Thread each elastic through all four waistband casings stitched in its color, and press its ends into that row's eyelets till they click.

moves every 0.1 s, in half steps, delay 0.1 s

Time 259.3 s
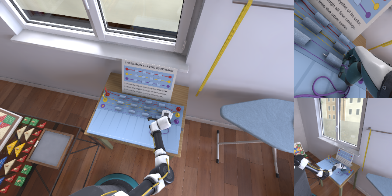C561 R534780363507600499523500597000t517535606i519555608m506545562r490543556l478542551e518710261

R501492498t500496501i500504500
R502494497499500495500t500493501i500509500m500499503r500499502l500499501
R505496496497500485500t500496500i499507500m500499507r500497503l501497503
R510498494495500476500t500500499m500499508r500499505l500499504
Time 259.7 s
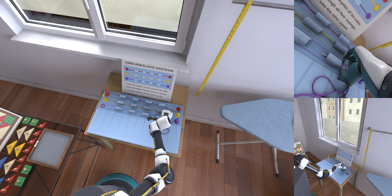C561 R534780363510600498522500597009t518529607i519561608m506544564r490542557l478541551e518710262

R523498492494500474500i499501500m500500506r500499503l500499503
R523500492496500479500t500505500i500495500m500500505r500499507l501499506
R512502495t500505500i500495500
Ri500495500r500500504
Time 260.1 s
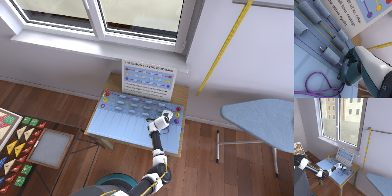C561 R539780361525597494522500597005t518532607i519561608m506543573r490540564l479539557e515713262

R499496497i500495500m500500501
Rt500501500i500495500
R499498497t500502500i501495500
R494498499t500503500i501495500
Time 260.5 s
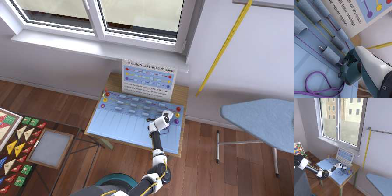C561 R539780361525597495522500597000t518536607i519554608m506543574r490540566l479539559e515713262

R485496503t500503500i500499500
R477496503t500503500i499502500
R475496504t500505500
R480496502t500492499i499512499
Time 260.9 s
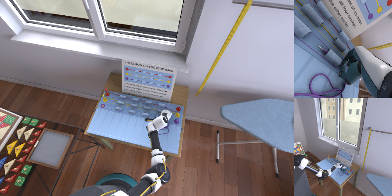C561 R536780362525597495522500597000t517539607i519554608m506543574r490540566l479539559e513714262

R490494501t500489499i498513499
R498492499i499509500
R501490498t500497500i500501500
R502492497
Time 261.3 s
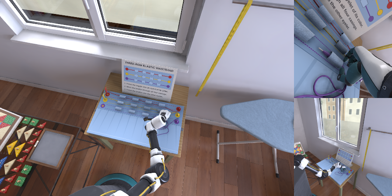C561 R535780363525597495522500597011t517529606i518566607m506543574r490540566l479539559e513714262

R504494498t500501500i500498500
R504496498
hold
hold
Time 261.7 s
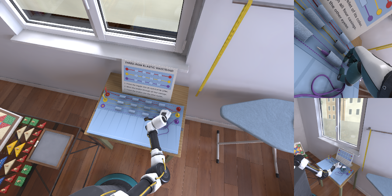C561 R535779362525597495522500597009t517530606i518564607m506543574r490540566l479539559e514714262

hold
R499476497
R495458497
R466460503
R434476510500502504500
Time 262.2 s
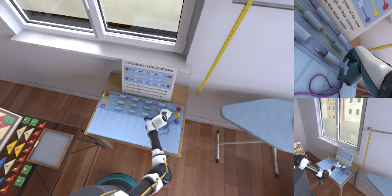C561 R535774362525597495522500597009t517530606i518564607m506543574r490540566l479539559e517712261

R415492516501502505500
R419506513501500505500
R450524506
R484536500t500504500i500495500
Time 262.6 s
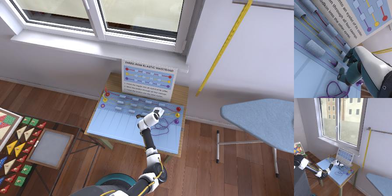C561 R520774365522597495523500597009t517530606i518564607m506543574r490540566l479539559e509717263

R501530498
R501518498i501495500
R499504497t500502500i501495500
R499496497t500502500
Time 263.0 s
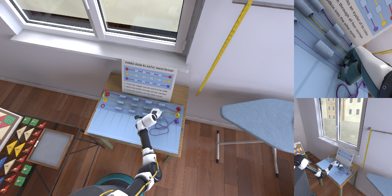C561 R518780365521598495523500597003t517534606i518559607m506543574r490540566l479539559e504720264

R499496497t500502500
R497498501t500499500i499500500
R484498504t500500499i500498499m500500499r500500499
R469498510501500503500t501503498i501496498m500500497r500500497l500500498
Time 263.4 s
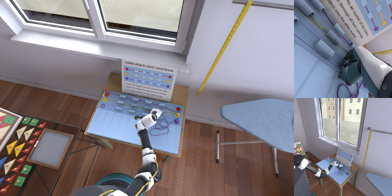C561 R518780365521598495523500597000t518534606i519556608m506543574r490540566l479539559e504720264

R462496510t500502499i500498499
R463496509501500503500
R476494505t499500500i500499500m500500501r500500501l500500501
R493494500t500498500i500501500m500500502r500500502l500500502
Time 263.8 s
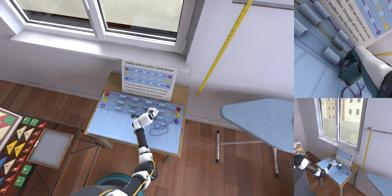C561 R511780368520598496523500597000t518535606i519556607m506543571r490540563l479539557e499721266

R503492499t500496500i500504500
R511492497t500494502i499505500
R534494489499500497500t500498500i499506500
R550496485499500495500t500505500i500497500m500500501r500500501
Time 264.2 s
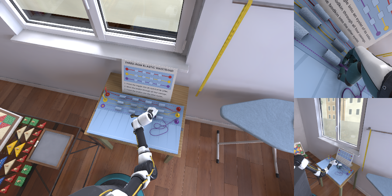C561 R512780368519598496523500597007t517530607i518560608m506543573r490540565l479539559e501721266

R537498489t500505499
R513500494t500504500
Rt500503500
R497500498
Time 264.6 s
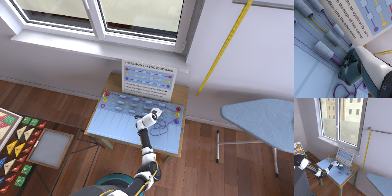C561 R518780366521598495523500597000t518535606i518557608m506543574r490540566l479539559e504720265

R485500503t500498500
R468500507501500503500t500500499i501497498m500500499r500500499l500500499
R461498508t501502498i501495497m500500497r500500497l501500497
R459496507501500503500i500497499m500500498r500500498l501500498
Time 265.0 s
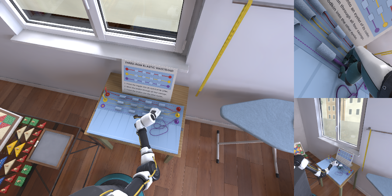C561 R514781367521598495523500597000t517535606i519556607m506543573r490540565l478539559e500721266

R475494504t500501500i500500501m500500501r500500501l500500501
R490492501t500498501i500502501
R504492498t499496502i499504500
R512490495t499495501i499505500
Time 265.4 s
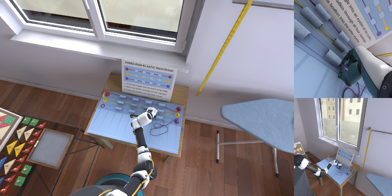C561 R510780368520598495523500597001t518534606i519557608m507543573r490540566l478539559e499721266

R534494489499500497500t500498500i499506500
R550498485t500506499i500495500m500500501
R537502489t501505500i501495500
R512502495501500498500t500504500i501495500
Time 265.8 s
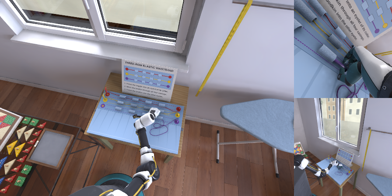C561 R518780366521598495523500597002t517534606i518559608m507543574r490540566l478539559e504719265

Rt500502500i501495500
R498496499i500495500
Rt499502500
R497500498t500503500i501495499
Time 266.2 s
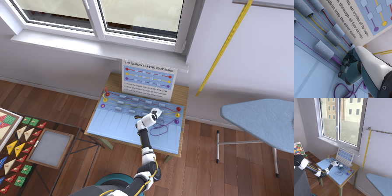C561 R518780366522598495523500597000t518536607i519553608m507543574r490540566l478539559e504720265

R480498502499500502500t500499500i500499500
R459498507501500503500t500502498i500497498m500500499
R448498509501500503500t501505497i501495497m500500497r500500497l501501498
R450496510501500503500t500506497i501494497r500500498l501500498
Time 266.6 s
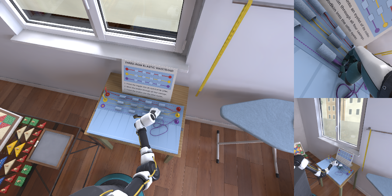C561 R514780367521598495523500597000t518536607i519552608m507543574r490540566l478539559e501721266

R469494505501500503500t500503498i500499498
Rt500498500i499507500m500500501r500500501l500500501
R499492497t500494500i499512500m499500502r500500502l500500502
R502492497t500493501i499512501
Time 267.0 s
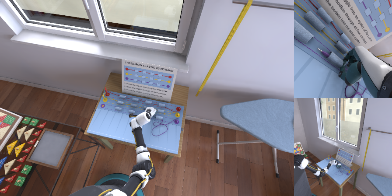C561 R507780369519598496523500597000t518536606i519555607m507543572r490540564l479539558e497722267

R504492498i499507501
R505494499m500500501
hold
hold
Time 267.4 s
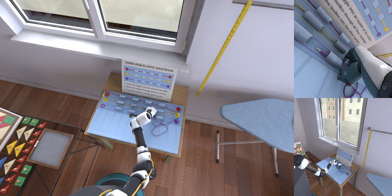C561 R508779368519598496523500597008t518530607i518564608m506543574r490540566l479539559e498722267

hold
R499476497
R495456497
R466460503
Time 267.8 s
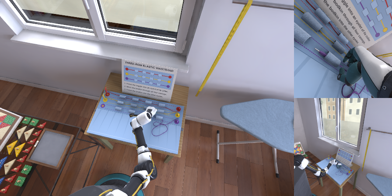C561 R508775368519598496523500597009t518530607i518564608m506543574r490540566l479539559e500721266

R433478508500500504500
R414492513500500507500
R419504513501500505500
R450524506
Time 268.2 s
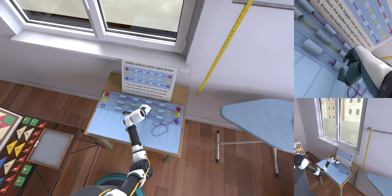C561 R494773371515599496523500597009t518530607i518564608m506543574r490540566l479539559e493723268

R484536500t500505500i501495500
R502530497
R504516498i501494500
R501504498i500496500
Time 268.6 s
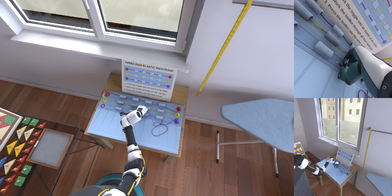C561 R491780371515599496523500597002t518534607i519560608m506543574r490540566l479539559e486725269

Ri500497500
Rt500502500
R497500498t500499499i500499499
R484498504t500501498i500497498m500500499r500500499l500500499
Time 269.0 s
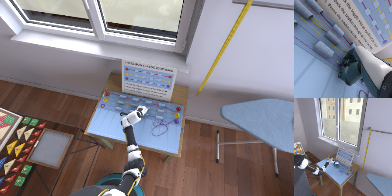C561 R491780371515599496523500597000t517535607i519557608m506543574r490540566l479539559e486725269

R469498510501500503500t501503497i501495497m500500497r500500497l500500497
R462496513t501505497
R463494511501500503500t500503499i500497499l501500499
R476494505t500501500i500499500m500500501r500500501l500500501
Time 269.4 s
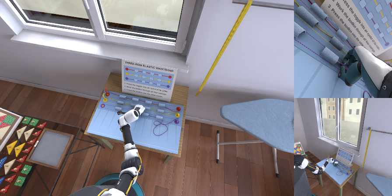C561 R483781374513599497523500597000t518535605i519556607m506543571r490540563l479539557e480725272

R493492500t500498501i500502500m500500502r500500502l500500502
R505492496t500496501i500504500
R512492495t499495500i499505499
R534494489499500497500t500497500i499505500
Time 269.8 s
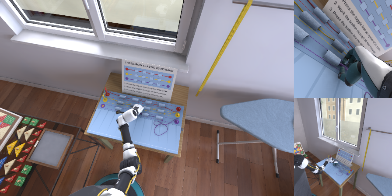C561 R484780374513599497523500597005t518532606i519560607m506543573r490540565l479539558e480725272

R550496485500500496500t500505500i500497501m500500501r500500501l500500501
R537498489t500504500i500496501
R514500496t500504500
Rt500503500i500498500
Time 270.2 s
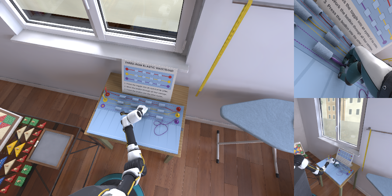C561 R491780373515599497523500597001t518535606i518558608m506543574r490540566l478539559e485724270

R497500498
R483500502t500498500i500499499
R467498504501500503500t500500499i501496498m500501499r500500499l500500499
R459498507t501502498i501495498m500500497r500500497l501500497
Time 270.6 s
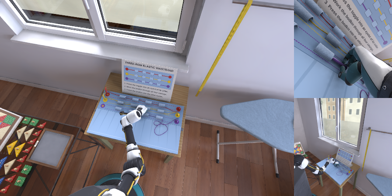C561 R489781373514599497523500597000t517535606i518557608m506543574r490540566l478539559e484724271

R464496507i501497499m500500498r500500498l501500498
R476494502t500501500i500500499m500499500r500500501l500500501
R491492499t499498501i499503500m500500502
R504492498t500496501i499505500
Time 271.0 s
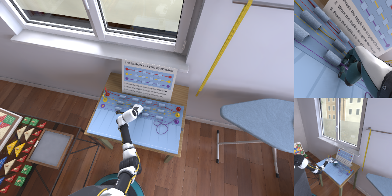C561 R483780374514599497523500597000t518535606i519556607m506543572r490540565l479539558e479725272

R512492495t500495501i499505500
R534494489t500498500i499505500
R550496485499500497500t500505500i500496501m500500501r500500501
R537500489t500505500i500496501
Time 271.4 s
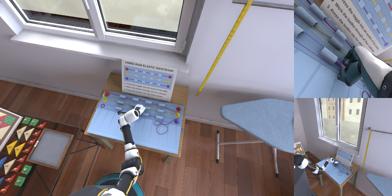C561 R488780373514599497523500597007t518531607i518562607m506543574r490540565l478539559e482725271

R514502496t500504500i501495500
Rt500502500i501494500
R498496496
R499498497t500502500i501495500
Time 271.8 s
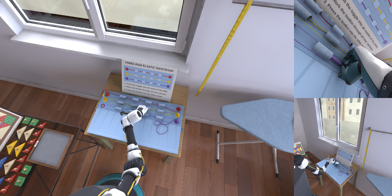C561 R491780373515599497523500597000t518536607i519555608m506543574r490540566l478539559e485724270

R497500498t500502500i501495499
R480498502t500503500
R459498507501500503500t500504500i500495499
R448498509t500505499i500500499
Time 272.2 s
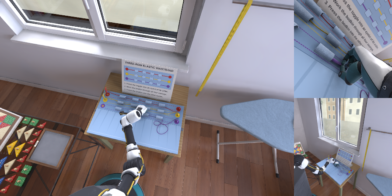C561 R488780373514599497523500597000t518537607i520551608m506543574r490540566l478539559e484724271

R449498508501500503500t500501499i500499499
R467496504t500498499i500502499
Rt500494499i499507499
R501492498t500493499i498511499
